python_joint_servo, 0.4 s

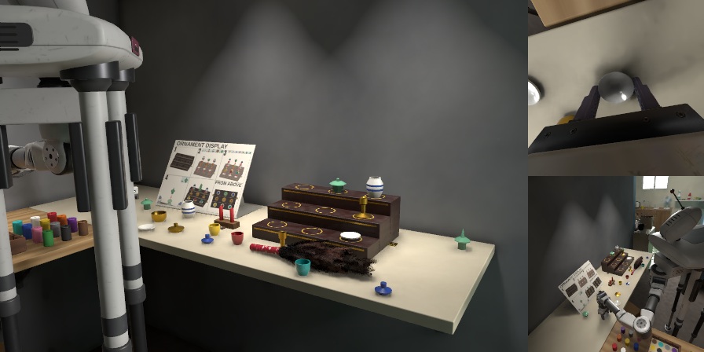R joints -50 84 99 119 100 85 155, 651 -75 14, 0 0 -100, 71 71 0, 57. Torso joints 639. Base. Camera -1023 -320 485, 97 -17 -20, -17 -98 -2
arm.servo_j([-0.870, 1.458, 1.729, 2.078, 1.745, 1.490, 2.706])
arm.gripper.move(0.057)
torso.move(0.639)
base.move(0.000, 0.000, 0.000)

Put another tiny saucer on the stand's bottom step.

arm.servo_j([-0.870, 1.484, 1.693, 2.089, 1.706, 1.509, 2.701])
arm.gripper.move(0.047)
